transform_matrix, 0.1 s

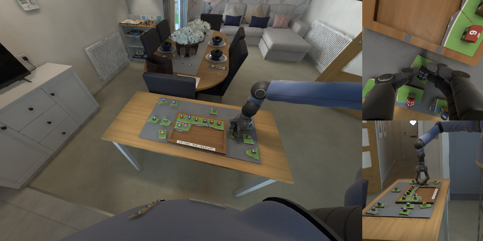R 598 -394 44, 0 1 -100, 100 1 0, 18, tips 0 -20 177, 15 20 178, -15 20 178. Base. Camera 132 -10 761, 64 -1 -77, -2 -100 -1
matrix: -0.014 1.000 -0.001 0.598 1.000 0.014 0.006 -0.394 0.006 -0.001 -1.000 0.044; gripper: 0.018; thumb: 0.000 -0.020 0.177; index: 0.015 0.020 0.178; middle: -0.015 0.020 0.178
base: 0.000 0.000 0.000

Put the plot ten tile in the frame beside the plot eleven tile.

matrix: -0.014 1.000 -0.001 0.598 1.000 0.014 0.006 -0.394 0.006 -0.001 -1.000 0.050; gripper: 0.000; thumb: 0.000 -0.006 0.171; index: 0.015 0.013 0.175; middle: -0.015 0.010 0.174
